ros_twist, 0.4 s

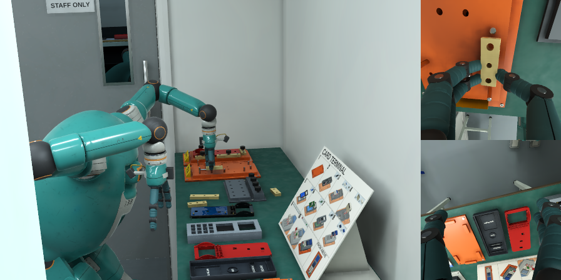R 324 -369 170, 0 1 -100, 0 100 1, 126, tips 0 -75 146, 12 74 147, -12 74 147. L 368 428 52, 1 6 -100, 19 -98 -6, 17, tips 0 14 142, 12 -19 146, -12 -20 146. Base. Camera 640 -1674 720, -12 96 -25, 99 12 -4

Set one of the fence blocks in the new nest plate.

right_twist: {linear: {x: 0.000, y: 0.000, z: 0.000}, angular: {x: 0.00, y: 0.00, z: 0.00}}
right_gripper: {position: 0.126}
right_thumb: {thumb_x: 0.000, thumb_y: 0.000, thumb_z: 0.000}
right_index: {index_x: 0.000, index_y: 0.000, index_z: 0.000}
right_middle: {middle_x: 0.000, middle_y: 0.000, middle_z: 0.000}
left_twist: {linear: {x: -0.011, y: -0.004, z: 0.065}, angular: {x: 0.00, y: 0.00, z: 0.00}}
left_gripper: {position: 0.002}
left_thumb: {thumb_x: 0.000, thumb_y: 0.000, thumb_z: 0.000}
left_index: {index_x: 0.000, index_y: 0.000, index_z: 0.000}
left_middle: {middle_x: 0.000, middle_y: 0.000, middle_z: 0.000}
cmd_vel: {linear: {x: 0.000, y: 0.000}, angular: {z: 0.000}}
